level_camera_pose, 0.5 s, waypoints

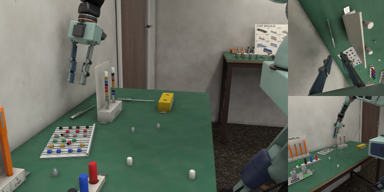R -225 196 869, -18 94 -30, 94 7 -34, 34. Base. Camera 340, 0 29 96, 100 0 0
R444549467482594470594507466034 B500500500

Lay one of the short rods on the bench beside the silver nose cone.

R442566467481594472593507463034
